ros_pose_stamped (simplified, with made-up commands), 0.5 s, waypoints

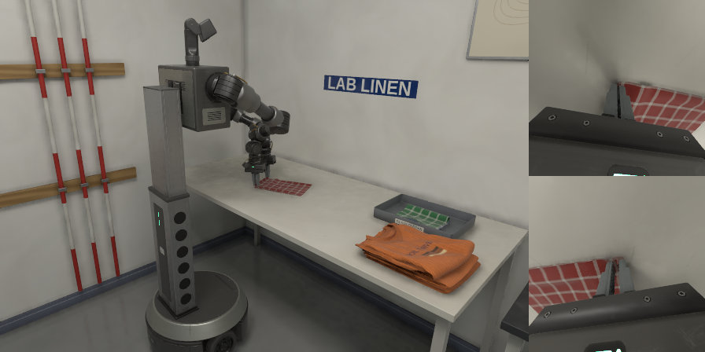R 405 -18 25, 4 -7 -100, -47 88 -8, 10. L 554 60 25, 6 -11 -99, 46 -88 12, 2. Base. Camera -796 -1552 736, 60 73 -32, 77 -63 1
right_pose: {position: {x: 0.4053, y: -0.0178, z: 0.0253}, orientation: {x: -0.241, y: 0.970, z: -0.038, w: 0.012}}
right_gripper: {position: 0.0097}
left_pose: {position: {x: 0.5538, y: 0.0598, z: 0.0254}, orientation: {x: 0.969, y: 0.238, z: 0.015, w: 0.060}}
left_gripper: {position: 0.0020}
base: {forward: 0.0000, left: 0.0000, turn_left: 0.000}

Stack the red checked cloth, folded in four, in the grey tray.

right_pose: {position: {x: 0.4024, y: -0.0102, z: 0.0256}, orientation: {x: -0.241, y: 0.970, z: -0.035, w: 0.008}}
right_gripper: {position: 0.0427}
left_pose: {position: {x: 0.5537, y: 0.0597, z: 0.0252}, orientation: {x: 0.969, y: 0.238, z: 0.014, w: 0.060}}
left_gripper: {position: 0.0002}
